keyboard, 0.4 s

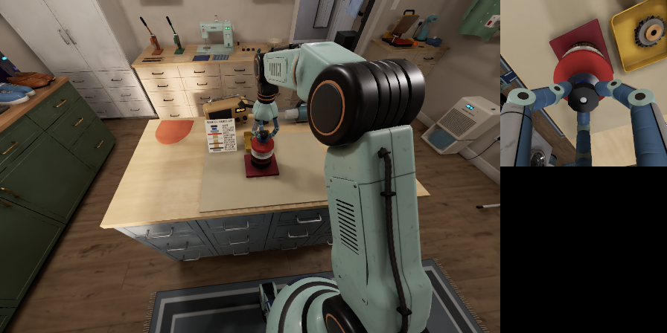R 54 448 534, 0 100 0, 73 0 68, 34, tips 0 -25 146, 21 12 146, -22 12 146. Base. Head -6 51. Camera 667, 0 78 63, 100 0 0

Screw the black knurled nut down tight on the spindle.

> e48 x15
